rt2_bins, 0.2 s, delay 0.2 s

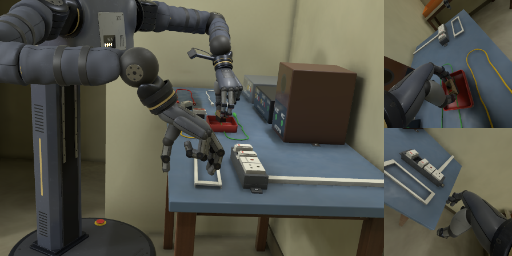R 580 -351 72, 0 0 -100, 84 54 0, 73, tips 15 3 125, 24 90 126, 6 91 125, -10 40 66, -22 39 60. L 427 168 54, -1 0 -100, -70 72 0, 38, tips 15 -20 124, 23 -73 125, 6 -73 125, -10 -43 56, -22 -42 51. Base. Camera 933 -1065 391, -42 86 -29, 89 46 6

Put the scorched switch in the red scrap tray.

0 128 128 128 128 128 128 61 128 128 128 128 128 128 128 128 128 128 128 128 128 128 128 128 128 127 128 128 128 150 127 141 130 128 121 129 128 121 130 128 128 128 128 128 128 128 128 128
